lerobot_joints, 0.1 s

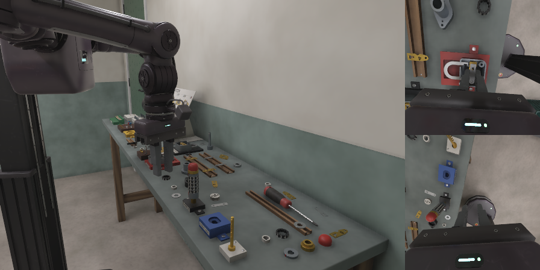R joints 98 79 -109 117 -80 -3 -3, 382 -360 171, 0 0 -100, -77 -64 0, 23. L joints 87 41 -127 119 -45 -20 -92, 339 122 43, 6 -16 -99, -94 -33 0, 12. Torso joints 852. Base. Camera 409 -974 411, 10 96 -26, 99 -11 -1
{"right_j1.pos": 98.3, "right_j2.pos": 79.4, "right_j3.pos": -108.6, "right_j4.pos": 116.6, "right_j5.pos": -79.8, "right_j6.pos": -3.4, "right_j7.pos": -3.2, "right_grip.pos": 20, "left_j1.pos": 87.1, "left_j2.pos": 41.2, "left_j3.pos": -127.1, "left_j4.pos": 119.0, "left_j5.pos": -45.3, "left_j6.pos": -20.0, "left_j7.pos": -91.8, "left_grip.pos": 11, "t1.pos": 851.6, "forward.pos": 0.0, "left.pos": 0.0, "turn_left.pos": 0.0}

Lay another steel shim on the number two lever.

{"right_j1.pos": 98.3, "right_j2.pos": 79.4, "right_j3.pos": -108.6, "right_j4.pos": 116.6, "right_j5.pos": -79.7, "right_j6.pos": -3.4, "right_j7.pos": -3.3, "right_grip.pos": 20, "left_j1.pos": 86.8, "left_j2.pos": 41.0, "left_j3.pos": -127.1, "left_j4.pos": 118.7, "left_j5.pos": -45.1, "left_j6.pos": -20.1, "left_j7.pos": -91.9, "left_grip.pos": 8, "t1.pos": 851.6, "forward.pos": -0.1, "left.pos": 0.0, "turn_left.pos": 0.0}
